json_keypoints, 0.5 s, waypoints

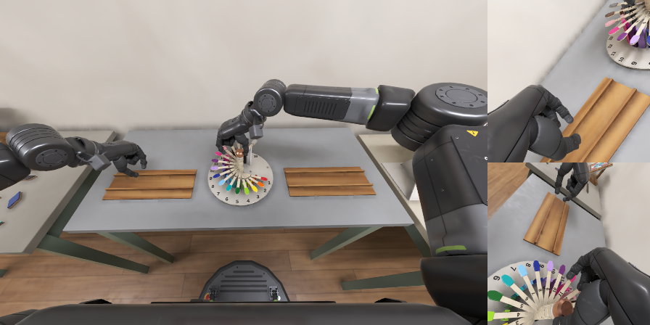R 458 39 995, 0 -1 -100, 21 98 -1, 43, tips 10 3 124, 15 77 126, 6 44 74, -10 40 66, -21 39 59. L 401 335 974, 0 0 -100, -94 34 0, 9, tips 15 -30 124, 15 -64 126, 7 -43 74, -10 -40 66, -21 -39 59. Base. Head 0 49. Camera 85 0 1392, 64 0 -77, 0 -100 0
{"right": {"points": [457.8, 39.2, 1115.0, 451.2, 7.9, 995.1, 464.2, 69.1, 994.8], "thumb": [9.7, 2.7, 123.7], "index": [15.2, 76.7, 125.6], "middle": [6.0, 43.8, 74.1], "ring": [-9.6, 40.4, 66.0], "little": [-21.5, 39.2, 59.4]}, "left": {"points": [400.8, 335.6, 1094.1, 387.4, 340.4, 974.1, 414.5, 330.5, 974.1], "thumb": [15.0, -29.6, 124.3], "index": [15.2, -63.8, 125.6], "middle": [6.6, -43.3, 73.8], "ring": [-9.8, -40.3, 65.7], "little": [-21.4, -38.9, 59.1]}, "base": [0.0, 0.0, 0.000], "head": [-0.003, 0.849]}

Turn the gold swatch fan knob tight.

{"right": {"points": [472.8, 52.7, 1115.5, 468.2, 31.7, 995.6, 477.0, 72.8, 995.4], "thumb": [20.6, 24.2, 123.4], "index": [15.2, 76.6, 125.6], "middle": [6.0, 43.9, 74.3], "ring": [-9.7, 40.3, 65.5], "little": [-21.2, 38.5, 58.7]}, "left": {"points": [399.6, 337.0, 1094.1, 385.9, 341.7, 974.1, 413.2, 331.7, 974.1], "thumb": [14.3, -30.1, 124.3], "index": [15.0, -63.7, 125.6], "middle": [6.5, -43.3, 73.9], "ring": [-9.7, -40.3, 65.2], "little": [-21.3, -39.0, 59.1]}, "base": [-0.4, 0.2, 0.001], "head": [-0.002, 0.846]}
